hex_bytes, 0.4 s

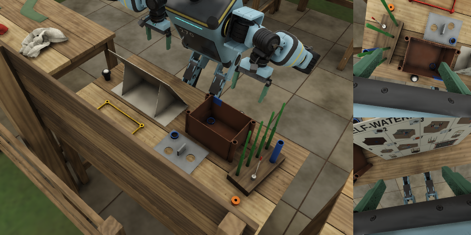R -86 835 1186, 0 100 0, -77 0 63, 110. L 268 799 810, -18 95 -24, -77 1 64, 110. Base. Camera 1195, 0 76 65, 100 0 0

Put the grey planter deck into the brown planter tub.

80080080080080080000081A8408648047D78025D1800800800
